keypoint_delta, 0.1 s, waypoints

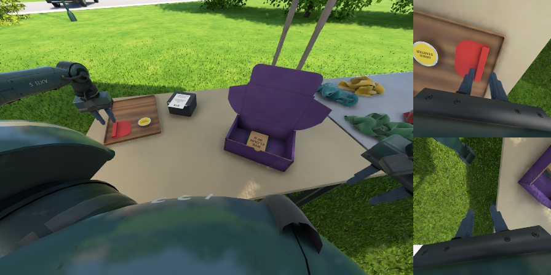R 354 307 116, 0 100 0, -40 0 92, 36. L -431 404 454, -1 100 1, -94 0 -33, 32. Base. Head 26 49. Camera 470, 0 75 66, 100 0 0

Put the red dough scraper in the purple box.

R500500500 L500515498502499502502499500 B500500500 E497500
